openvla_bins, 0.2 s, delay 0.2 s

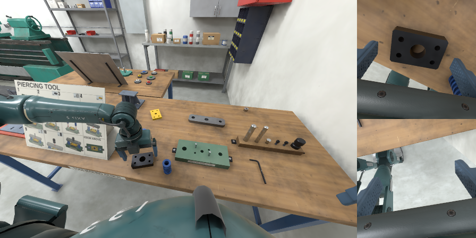R 429 183 255, 0 75 66, 98 12 -13, 110. L -153 146 479, 0 75 66, 99 -11 12, 110. Base. Head 10 42. Camera 475, 0 -75 -66

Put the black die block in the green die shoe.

128 128 128 128 128 128 255 129 138 136 128 127 127 255 128 128 128 128 128
